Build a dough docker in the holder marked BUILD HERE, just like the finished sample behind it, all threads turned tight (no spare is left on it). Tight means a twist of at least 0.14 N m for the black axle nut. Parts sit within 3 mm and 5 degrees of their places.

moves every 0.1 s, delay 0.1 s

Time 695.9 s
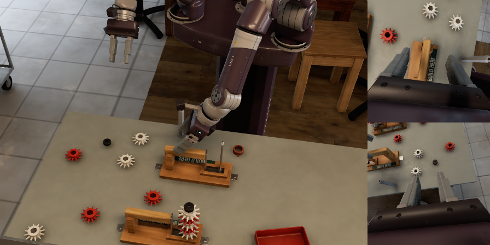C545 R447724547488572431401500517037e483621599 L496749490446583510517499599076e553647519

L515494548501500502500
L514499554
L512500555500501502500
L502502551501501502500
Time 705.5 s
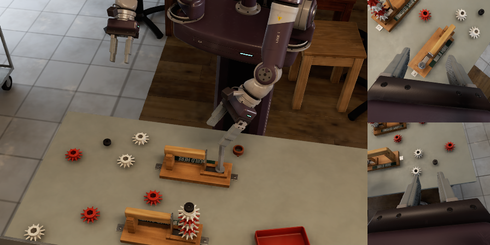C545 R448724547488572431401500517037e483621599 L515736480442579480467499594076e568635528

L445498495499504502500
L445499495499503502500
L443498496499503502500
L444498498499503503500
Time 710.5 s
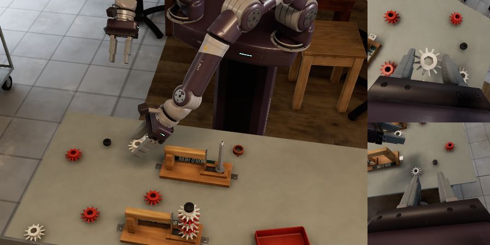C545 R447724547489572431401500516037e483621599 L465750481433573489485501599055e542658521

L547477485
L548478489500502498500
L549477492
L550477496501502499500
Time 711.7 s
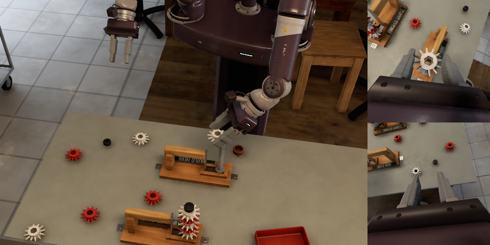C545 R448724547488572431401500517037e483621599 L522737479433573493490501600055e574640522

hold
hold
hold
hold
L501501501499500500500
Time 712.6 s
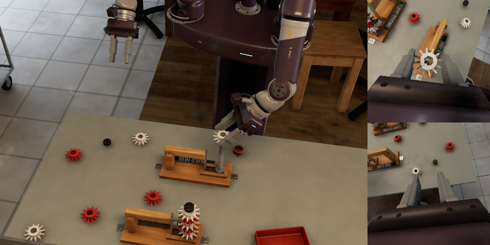C545 R448724547488572431401500517037e483621599 L524741479433573493491502600055e574642521

L500514501
L500519501
L501524501
L501530501
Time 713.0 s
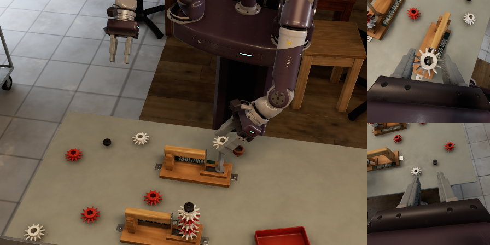C545 R448724547488572431401500517037e483621599 L524748479433573493491502600055e573649518

L500535501
L500537501
L501535501
L500529501
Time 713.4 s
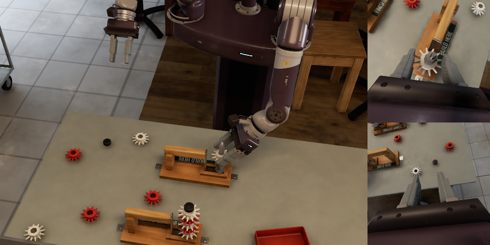C545 R448724547488572431401500517037e483621599 L524764479432573493491502600055e572661513

L500522501
L500514502
L500507501
L500502501
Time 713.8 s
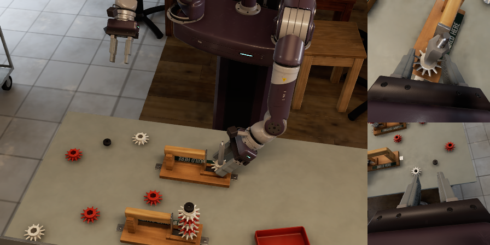C545 R448724547488572431401500517037e483621599 L524772479432573492491502600055e571667511

L500500501500501499500
hold
L500500501500500500500
hold
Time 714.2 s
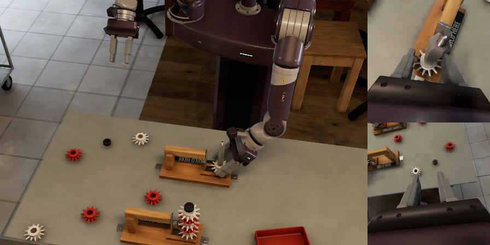C545 R448724547488572431401500517037e483621599 L524772479433574493492502600055e571667511

hold
L500500501500500500521
hold
hold
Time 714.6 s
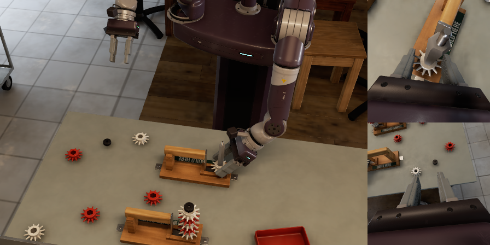C545 R448724547488572431401500517037e483621599 L524773479432573492491502600076e571668511

hold
hold
L503496501
L507492502
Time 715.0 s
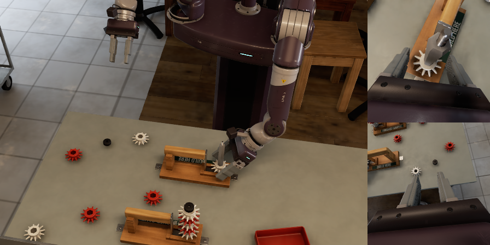C545 R447724547488572431401500517037e483621599 L524772479432573492491502600076e572667511

L514484503
L519474503
L521465503
L518458503
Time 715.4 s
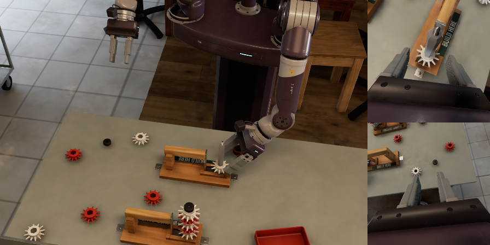C545 R448724547488572431401500517037e483621599 L531762480432573492491503600076e577658514

L511452502
L503448500
L493452500
L482461500
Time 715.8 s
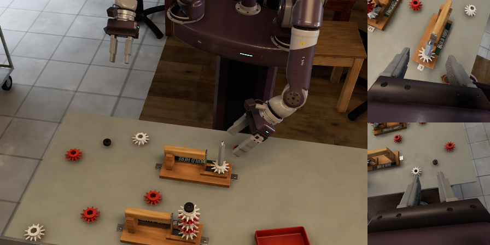C545 R448724547488572431401500517037e483621599 L533742480433574492491503600076e579642522

L466476498
L453488496
L448496494501501500500
L447498490
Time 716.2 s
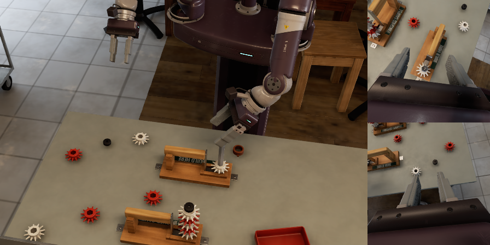C545 R448724547488572431401500517037e483621599 L518735480433574493492502600076e573639524

L448499482
L450499474
L453499470500500501500
L454499469
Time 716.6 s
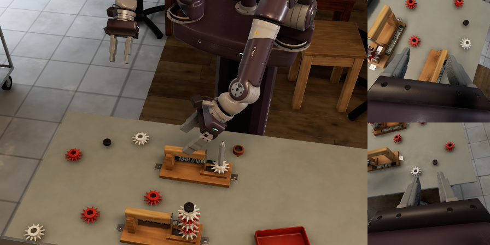C545 R447724547488572431401500517037e483621599 L493735470433574495493500600076e558646516

L454500469
L456503470499500502500
L466514477
L478527485
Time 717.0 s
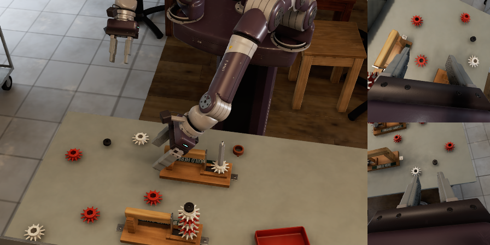C545 R447724547488572431401500517037e483621599 L475738458433574496494500600076e548658508

L489541492
L497551497
L501556499
L502555500
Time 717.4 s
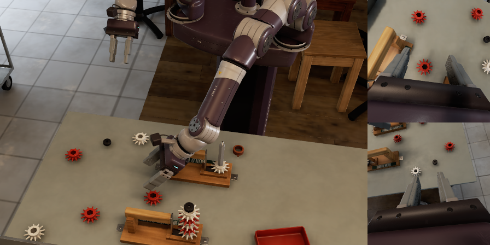C545 R447724547488572431401500517037e483621599 L471758456433574496494500600076e544676504

L502549500
L502540500
L502527500
L502516501500500500500
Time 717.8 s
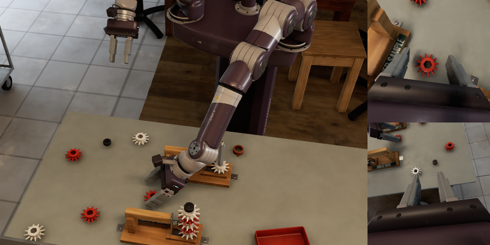C545 R447724547488572431401500517037e483621599 L471776456432574496493500600076e543691503

L502506500
hold
hold
hold
L502501502
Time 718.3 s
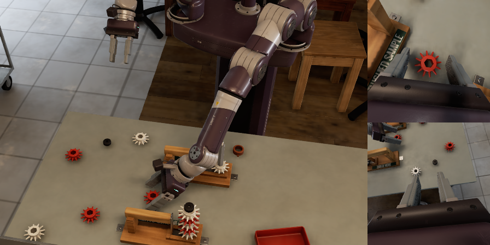C545 R447724547488572431401500517037e483621599 L472778456433574496494500600076e543693503

L502504502500499501500
L502505502
L502504502500500501500
L502502501
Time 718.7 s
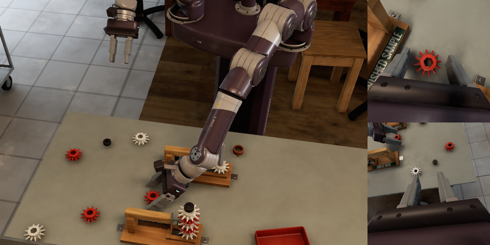C545 R447724547488572431401500517037e483621599 L472779456432573495493500600076e544695503

hold
hold
hold
L501499501500500500460
L501499501500500500460
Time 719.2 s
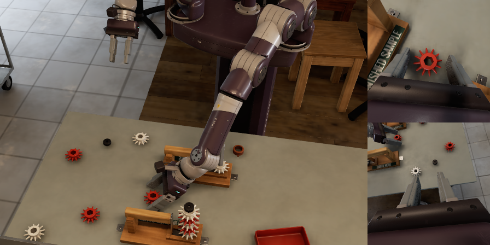C545 R447724547488572431401500517037e483621599 L472780456432573496493500600076e544695503

L501499501500500500460
L501499501500500500460
L501499501500500500490
L501499501500500500490
L501498501500500500490
L501496501
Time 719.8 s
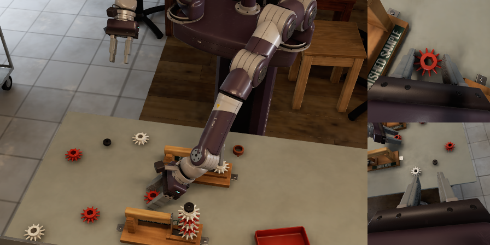C545 R447724547488572431401500517037e483621599 L472780457432573496493499600055e544695503

L502489500
L504479500
L507467500500501500500
L511458501
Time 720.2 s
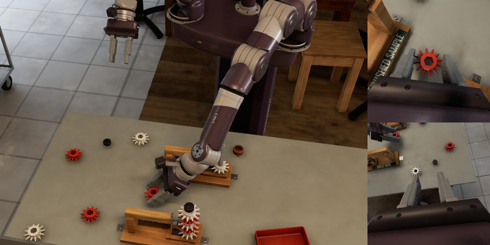C545 R447724547488572431401500517037e483621599 L474772456432573495493500600055e545687503

L517453501500503499500
L523453502500504498500
L529458504500505498500
L536463506501505499500
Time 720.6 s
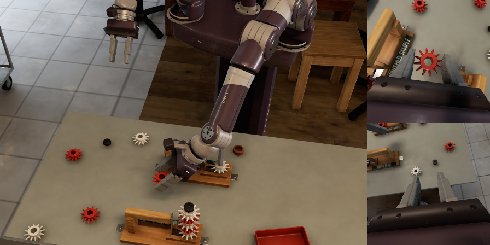C545 R447724547489572431401500517037e483621599 L483753457433574497497501600055e551668505

L540467510501506499500
L541470514501506499500
L541471517501507499500
L539473520501506499500
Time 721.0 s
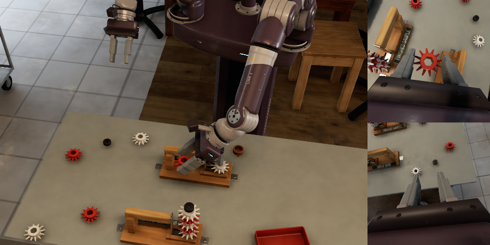C545 R448724547489572431401500516037e483621599 L500740461433574502505501600055e561653508

L537478523501506500500
L536485527501506500500
L534496530501506501500
L532506531501505501500
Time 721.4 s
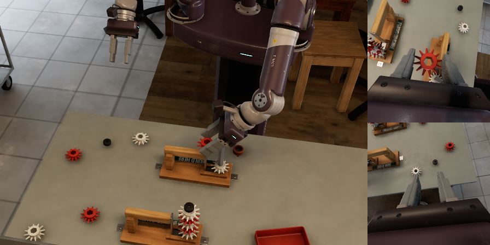C545 R448724547488572431401500517037e483621599 L515734471433574507512501599055e570643514

L527511527501505501500
L519509520
L511506513501502500500
hold
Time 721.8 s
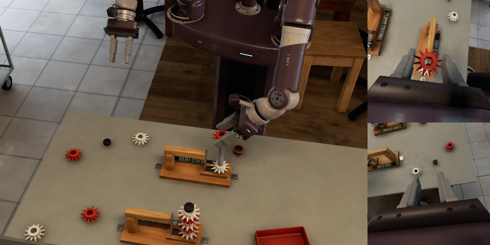C545 R448724547488572431401500517037e483621599 L523738480433573511517501599055e574643516

hold
hold
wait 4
L500499502
hold
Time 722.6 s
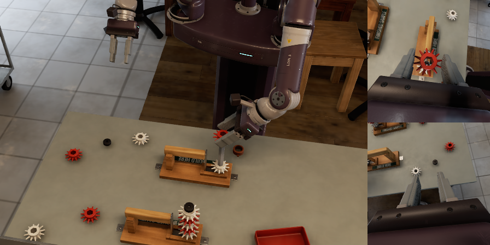C545 R448724547488572431401500517037e483621599 L524738480433573511517500599055e574643516

hold
hold
L501501500
L501504500499500500500
L501508501499501500500
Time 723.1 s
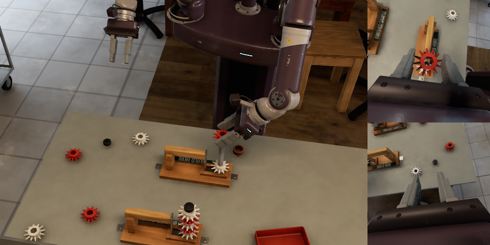C545 R448724547488572431401500517037e483621599 L524739480433573511517501599055e574643515

L501512501499501500500
L501514501
L501517501
L501521501
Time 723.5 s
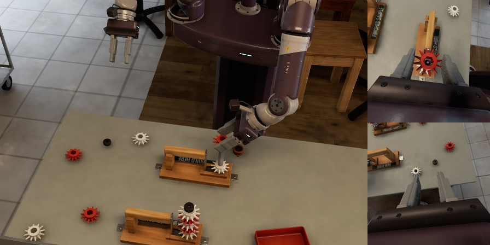C545 R448724547488572431401500517037e483621599 L524746480433573511518501598055e574648513

L501527501
L500533501
L500536501499499499500
L500531501
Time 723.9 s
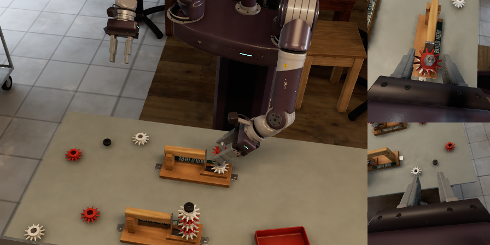C545 R448724547488572431401500517037e483621599 L524759480433573511518501598055e572658508

L500524501
L500514501
L500507501
hold
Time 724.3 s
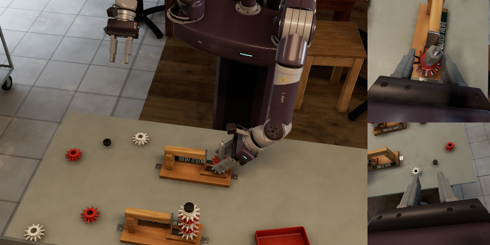C545 R448724547488572431401500517037e483621599 L524767480433574510517502598055e572664506

hold
hold
L500500501500500500521
hold
hold
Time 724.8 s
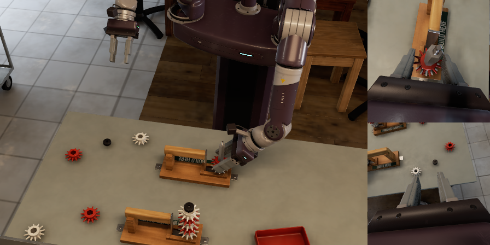C545 R448724547488572431401500517037e483622599 L523767480433574510517502598076e572664506

L501499501
hold
L503497501
L505493500
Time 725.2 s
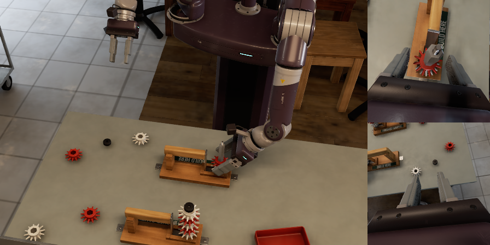C545 R447724547488572431401500517037e483621599 L524767480433574510517502598076e572664506

L511485499
L518477499
L521469498
L519462498
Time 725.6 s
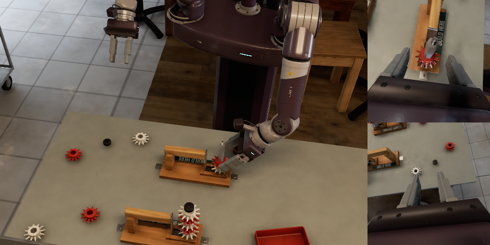C545 R448724547488572431401500517037e483621599 L530758479433574510517502599076e577656508

L512456498
L506451500
L498452502
L491456505501503500500
